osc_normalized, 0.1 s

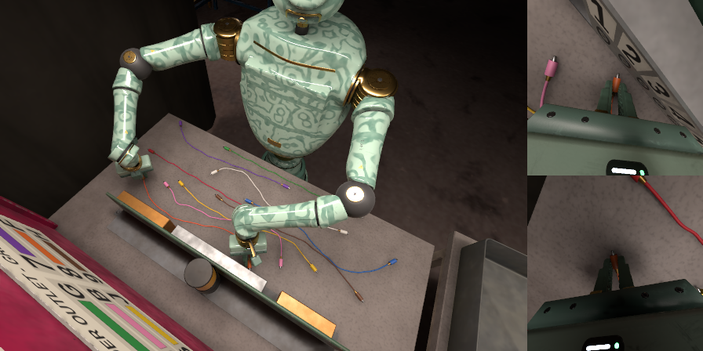R 491 -402 17, -9 -22 -97, -79 61 -7, 12. L 554 137 16, 28 20 -94, 58 -81 0, 12. Base. Camera 692 236 842, -47 -23 -85, -50 86 4

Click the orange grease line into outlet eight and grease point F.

[0.000, 0.000, 0.000, 0.000, 0.000, 0.000, 0.99, 0.000, 0.000, 0.000, 0.000, 0.000, 0.000, 0.99, 0.000, 0.000, 0.000]
